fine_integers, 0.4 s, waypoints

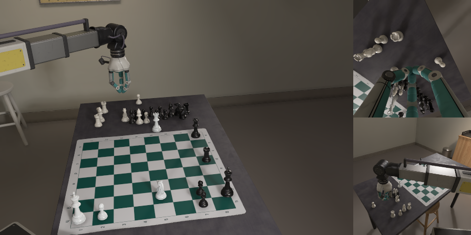R 715 -100 105, 0 0 -100, 93 -36 0, 0, tips 0 -7 147, 7 4 148, -8 5 147. Camera -313 -1170 690, 72 54 -45, 59 -81 -2
71536,-9985,10534,25911,17735,42,37,0,-694,14719,697,438,14782,-817,461,14721

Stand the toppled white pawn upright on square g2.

73796,-10002,10541,25910,17735,43,2032,0,-1996,14701,1784,958,14698,-1723,980,14702
